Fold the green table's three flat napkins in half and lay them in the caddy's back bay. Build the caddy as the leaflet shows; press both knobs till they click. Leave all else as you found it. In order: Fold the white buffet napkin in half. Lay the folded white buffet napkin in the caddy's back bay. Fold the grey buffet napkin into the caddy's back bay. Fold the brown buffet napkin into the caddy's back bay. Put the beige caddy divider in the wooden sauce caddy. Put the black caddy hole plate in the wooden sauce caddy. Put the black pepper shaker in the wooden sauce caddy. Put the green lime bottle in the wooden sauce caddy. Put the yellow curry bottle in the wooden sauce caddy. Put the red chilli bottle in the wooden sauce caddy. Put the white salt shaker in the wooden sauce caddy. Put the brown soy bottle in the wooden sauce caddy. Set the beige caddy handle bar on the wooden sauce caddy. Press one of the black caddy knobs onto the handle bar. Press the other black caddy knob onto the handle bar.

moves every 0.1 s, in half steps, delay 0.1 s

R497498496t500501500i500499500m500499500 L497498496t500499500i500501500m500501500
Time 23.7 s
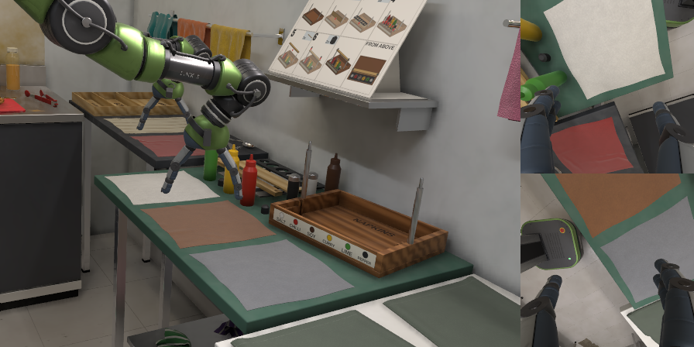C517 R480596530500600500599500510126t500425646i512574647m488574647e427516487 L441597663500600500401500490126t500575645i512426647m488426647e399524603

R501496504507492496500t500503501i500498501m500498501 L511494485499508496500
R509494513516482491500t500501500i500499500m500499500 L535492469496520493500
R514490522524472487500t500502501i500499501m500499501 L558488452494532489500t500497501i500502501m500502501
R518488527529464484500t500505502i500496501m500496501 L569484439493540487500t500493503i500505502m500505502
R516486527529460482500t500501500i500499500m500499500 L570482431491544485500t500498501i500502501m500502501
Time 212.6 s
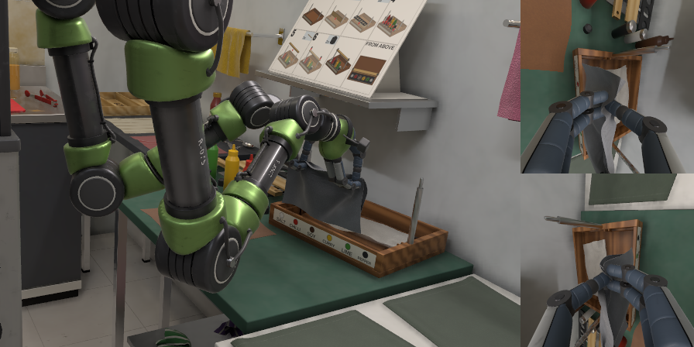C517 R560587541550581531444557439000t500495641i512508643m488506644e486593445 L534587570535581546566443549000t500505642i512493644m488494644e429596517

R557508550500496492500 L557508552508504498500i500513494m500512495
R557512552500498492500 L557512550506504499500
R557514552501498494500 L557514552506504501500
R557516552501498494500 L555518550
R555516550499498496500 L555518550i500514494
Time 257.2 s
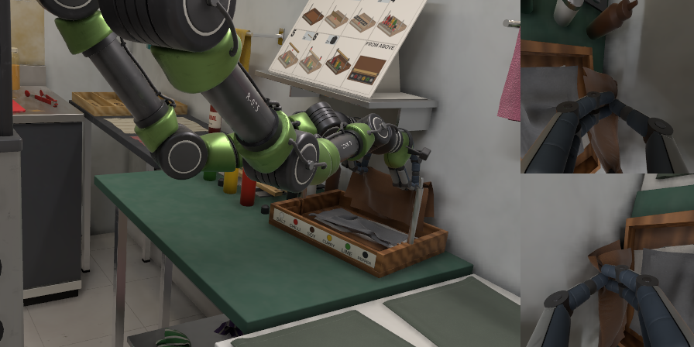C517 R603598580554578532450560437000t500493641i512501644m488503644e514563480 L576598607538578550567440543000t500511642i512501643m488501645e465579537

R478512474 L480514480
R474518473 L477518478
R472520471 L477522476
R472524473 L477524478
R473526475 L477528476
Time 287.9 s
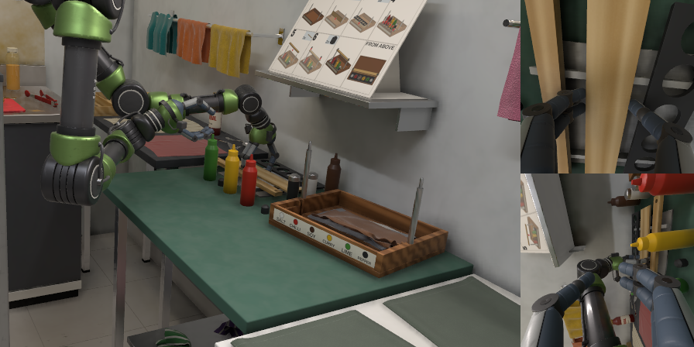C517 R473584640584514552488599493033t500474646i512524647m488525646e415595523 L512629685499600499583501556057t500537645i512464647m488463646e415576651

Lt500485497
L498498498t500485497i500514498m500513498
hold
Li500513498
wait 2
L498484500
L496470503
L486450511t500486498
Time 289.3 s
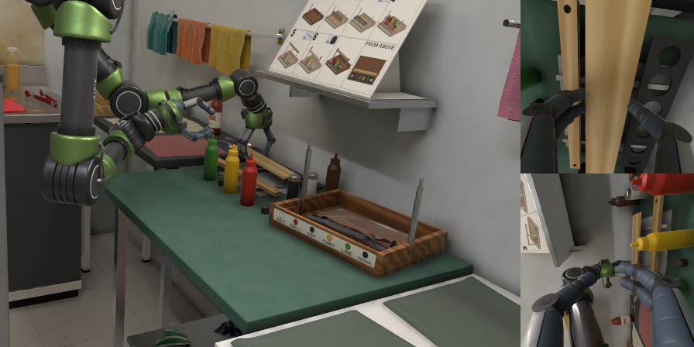C517 R473584640584514552488599493033t500474646i512524647m488525646e415595523 L507616689499600499583501556055t500536645i512464646m488464646e413577652

L460418492497500505500
L460418485497500507500
L457420480495502507500
L456424474495502507500
L453428467495502507500
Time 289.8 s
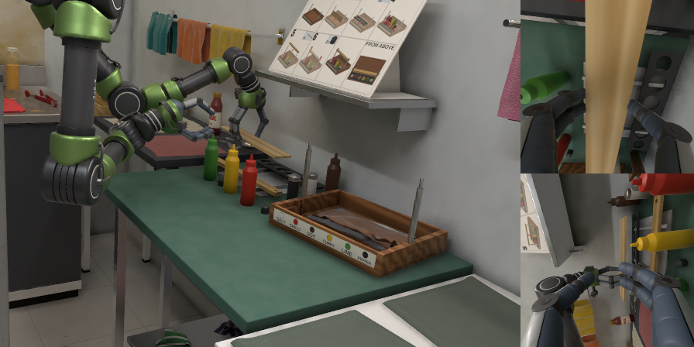C517 R473584640584514552488599493033t500474646i512524647m488525646e415595523 L500601687496600498584505555055t500536645i512464646m488464646e412578652

L451432459495502507500
L448440453495502507500
L447448447494502509500
L446458441494502509500
L445466438
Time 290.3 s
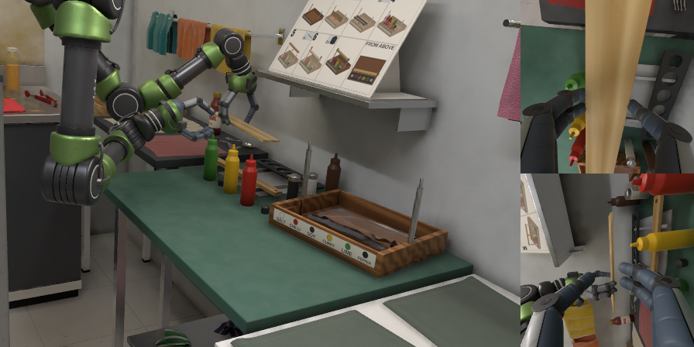C517 R473584640584514552488599493033t500474646i512524647m488525646e415595523 L490589679492600495584510554055t500536645i512464646m488464646e411579651

L449474439495502507500
L454480444
L464488454497502505500
L473492467
L484496479498500502500
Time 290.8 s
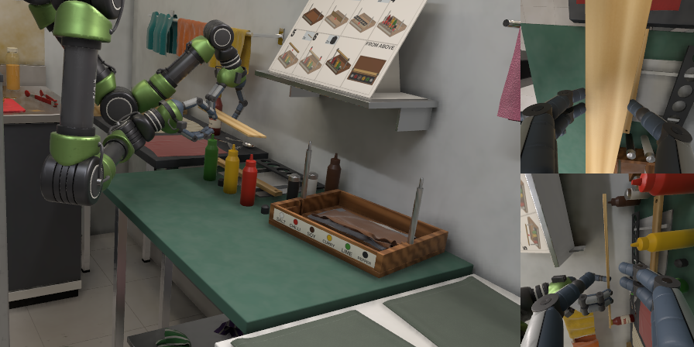C517 R473584640584514552488599493033t500474646i512524647m488525646e415595523 L481585668488599493584514552055t500536645i512464646m488464646e409581647

hold
hold
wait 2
R508500500502500502500t500501500
R521502504504500501500
R541506510509500502500t500504499i500497499m500497499
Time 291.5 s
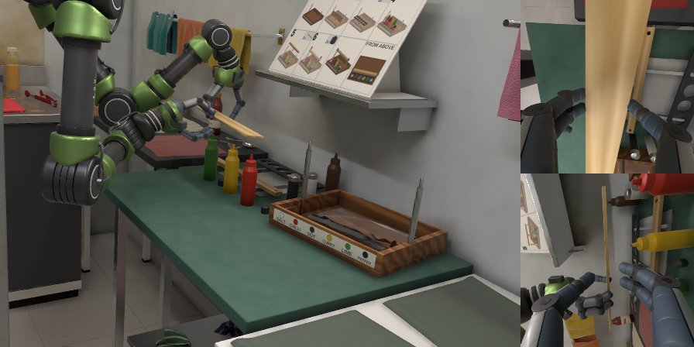C517 R473584640584514552488599493033t500474646i512524647m488525646e415595523 L480584666487599492584515552055t500536645i512464646m488464646e408582646

R553508518509502502500t500503500i500497500m500497500
R556508524t500505500i500495500m500496500
R550506525m500496500
R539506521t500505500i500495500m500496500
R528504517t500503500m500496500
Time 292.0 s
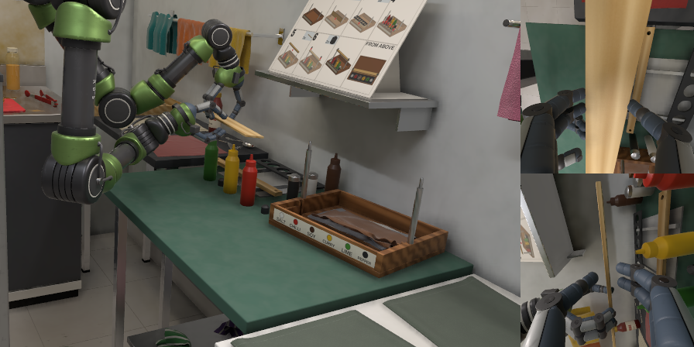C517 R482586643584513552487599497024t500479645i512520646m488521646e415596529 L480584666487599492584515552055t500536645i512464646m488464646e408582646

R516502509t500504498i500497499
Rt500501500i500499500
Rt500503499i500498499m500498499
Rt500501501i500498500m500498500
Rt500503501i500496501m500496501
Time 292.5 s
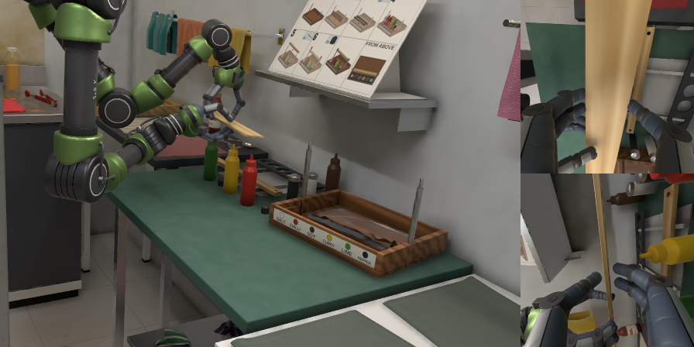C517 R486586645585513552487599497015t500484645i512516646m488516646e415596532 L480584666487599492584515552055t500536645i512464646m488464646e408582646

Rt500503501i500497501m500497501
Rt500504500i500496500m500496500
Rt500505500i500495500m500494500
Rt500505500i500495500
Rt500505500i500495500m500495500
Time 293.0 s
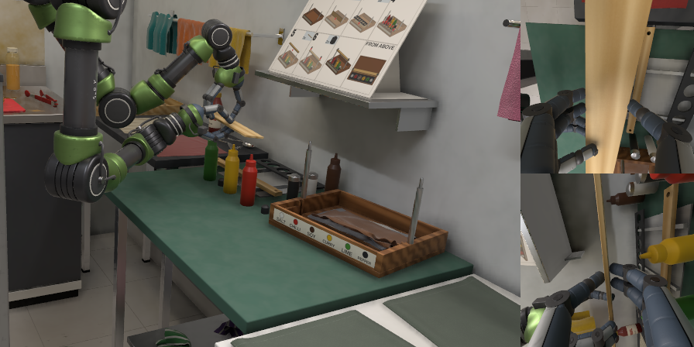C517 R486586645584513552487599497005t500489645i512511647m488511647e415596532 L480584666487599492584515552055t500536645i512464646m488464646e408582646

Rt500504498i500497498m500497498
Rt500512493i500491495m500490495
Rt500520489i500484492m500484492
Rt500521488i500483492m500483492
Ri500483492m500483492
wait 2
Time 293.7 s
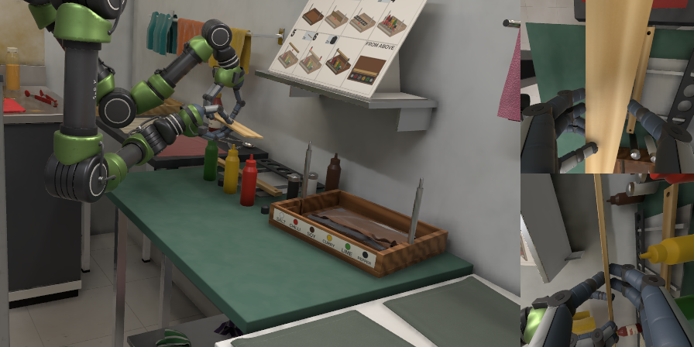C517 R486586645584513552487599497000t500492644i512509646m488509646e415596532 L480584666487599492584515552056t500536645i512464646m488464646e408582646

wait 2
Lt500493499i500506499m500506499
Lt500501500i500501500m500501500
Lt500502500i500499500m500499500
Lt500502500i500497500m500497500
Lt500503500i500496500m500496500
Lt500505500i500495500m500495500
Lm500497500
Lm500498500
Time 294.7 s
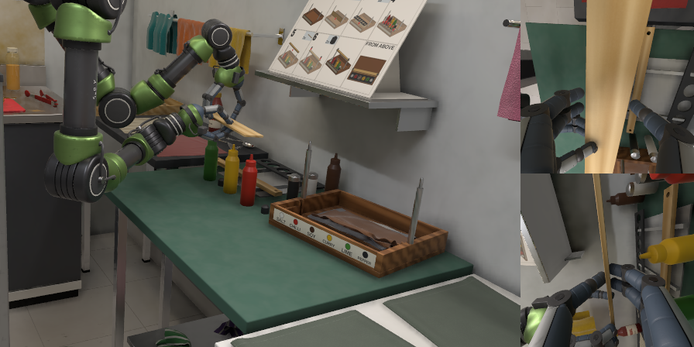C517 R486586645584513552487599497000t500492644i512509646m488509646e415596532 L480584666487599492584515552066t500542645i512459646m488459646e408582646

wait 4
L498492498
L498482498
L498466498
L498450500
L498448500
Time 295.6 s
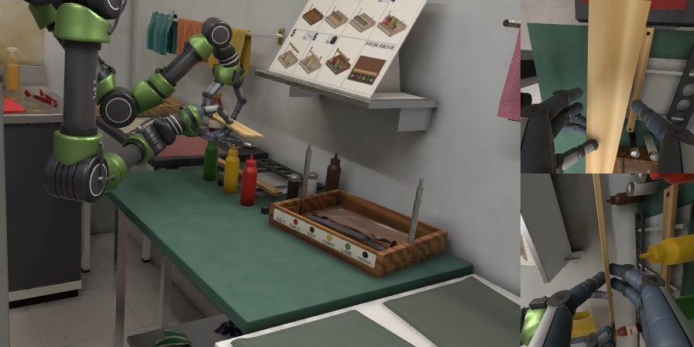C517 R486586645584513552487599497000t500492644i512509646m488509646e415596532 L480582666487599492584515552068t500543645i512458646m488458646e409581646

L500460500
hold
hold
hold
hold
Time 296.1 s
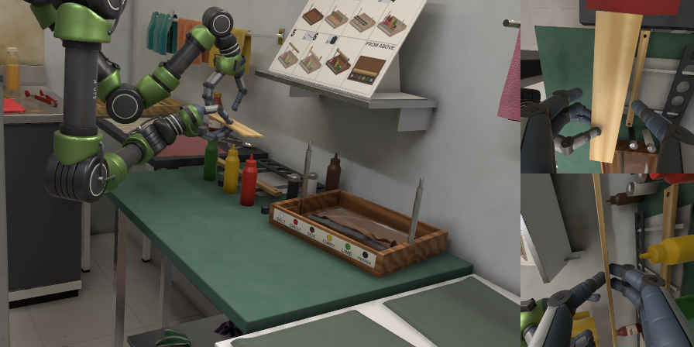C517 R486586645584513552487599497000t500492644i512509646m488509646e415596532 L480576667487599492584515552068t500543645i512458646m488458646e413578647

R500498488496498503500 L496500499
R500496478491498508500 L498500498t500499500i500501500m500501500
R502496461485496515500 L506500509503500495500
R506492448480498520500t500519490i500483492m500482491 L516500521506498491500t500497500i500504500m500503500
R513492442476498525500 L533500540509496484500t500495500m500503500
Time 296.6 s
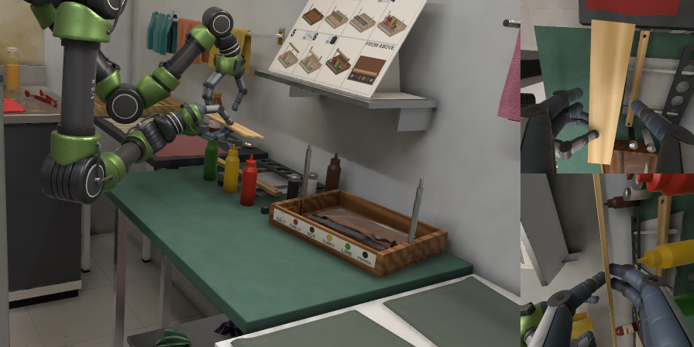C517 R486586642583519552482598492000t500492644i512509646m488509646e414596529 L481576667488599493584514552067t500542645i512458646m488458646e413578647

R521488443475500527500 L545502554512492479500t500497500m500503500
R529486449475500529500 L558506564514492479500t500497500i500502500
R533484453478502531500 L562510567513494481500t500493500i500506500m500506500
R538480456480502533500 L566516566t500496500i500505500m500505500
R540476457482504532500 L566522564t500495500i500505500m500505500
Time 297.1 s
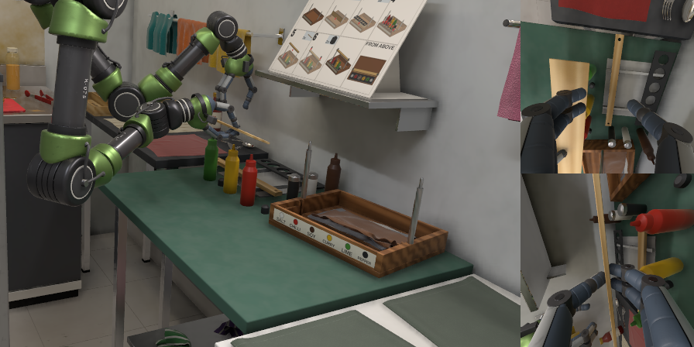C517 R491585631577543547464590477000t500492644i512509646m488509646e410595523 L491577678500600500583501556055t500536645i512464646m488464647e413578649

R543474459482506532500 L565534559503502495500t500499500i500501500m500501500
R543474459482506532500 L562546555t500495500i500503500m500503500
R542474457482508534500 L559556549502504498500t500497500i500503500m500503500
R544470457482508534500 L556562546
R544466457482508534500 L553566542500504498500t500493499i500506499m500507499
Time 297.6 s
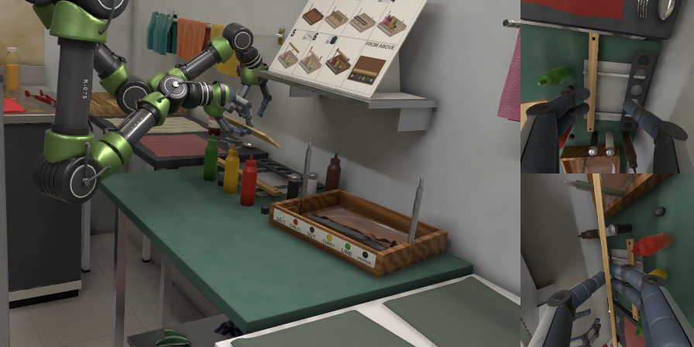C517 R500581623567564537444577470000t500492644i512509646m488509646e410596529 L503585689501600501583498555046t500531645i512468647m488468647e417574654

R546464456482510534500 L551570541t500495500i500505500m500505500
R548462456482510534500 L550574535i500505500m500505500
R548460454482510532500 L549576531t500496501i500504501m500504501
R544460457483510530500 L546580526502502500500i500504500m500505500
R537462462487508525500 L543582520t500498500i500501500m500502500
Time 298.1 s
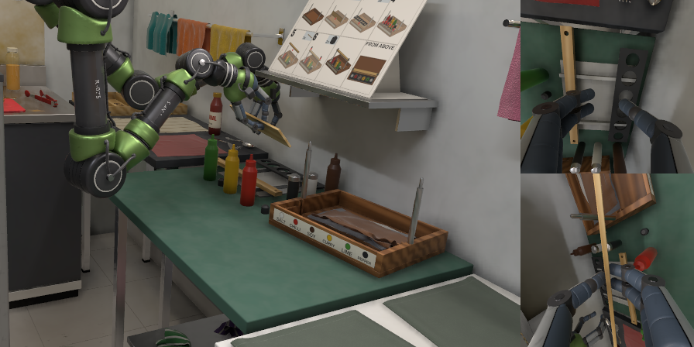C517 R509575614553581525426559466000t500492644i512509646m488509646e421597544 L514599696502600501584498554033t500524646i512475647m488475647e420570657

R529468470490508520500 L536586509t500493498i500506499m500506499
R522476477493506516500 L532588496t500498500i500501500m500501500
L526580485t500495499i500503499m500504499
L522570477t500501501i500502501m500502501
L516552476t500497499i500502499m500503499
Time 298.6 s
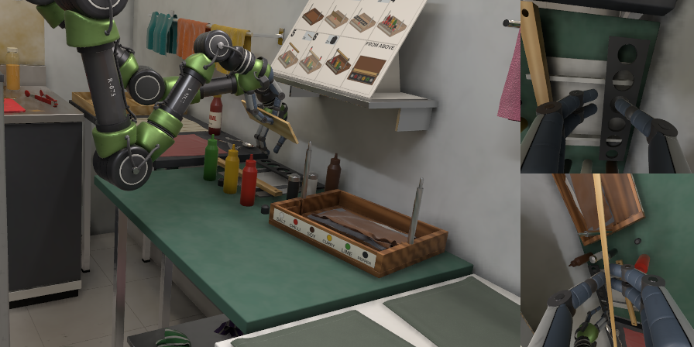C517 R514570609544588518419547466000t500492644i512509646m488509646e433594554 L521615697501600501584498554023t500519645i512479646m488480646e424566658

L512536479t500502501i500501501m500501501
L506520487i500501500
hold
hold
L498500498
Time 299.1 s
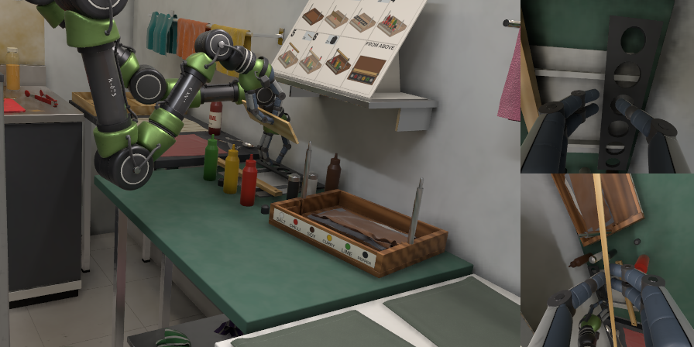C517 R514570609543588518418547466000t500492644i512509646m488509646e433594555 L523622694502600501584498554023t500520646i512480647m488481647e425565656

Lm500500499
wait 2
L501500496498500500500
L505502493496500503500
L508504490496498503500
L508504488497498505500
